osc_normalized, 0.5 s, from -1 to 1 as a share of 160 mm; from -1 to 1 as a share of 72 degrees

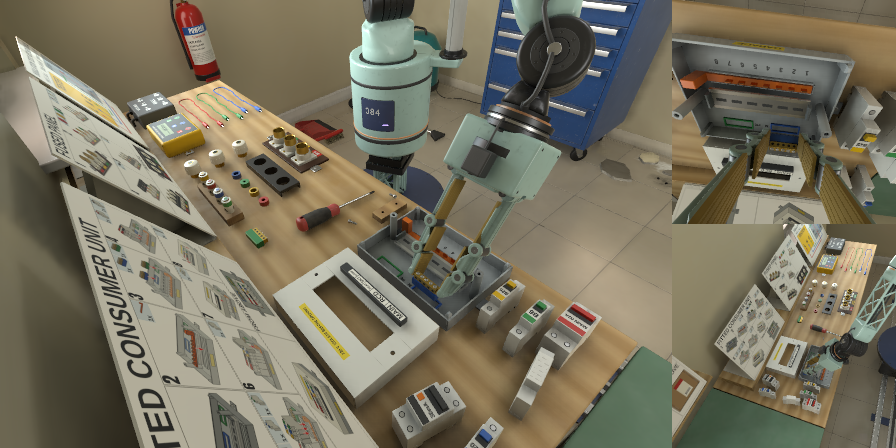R 877 398 58, 49 -25 -84, 46 89 0, 48. Base. Camera 1275 465 534, -63 -39 -67, -44 89 -10

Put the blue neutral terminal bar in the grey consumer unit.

[-0.001, 0.005, -0.048, -0.005, -0.003, 0.004, 0.60, 0.000, 0.000, 0.000]
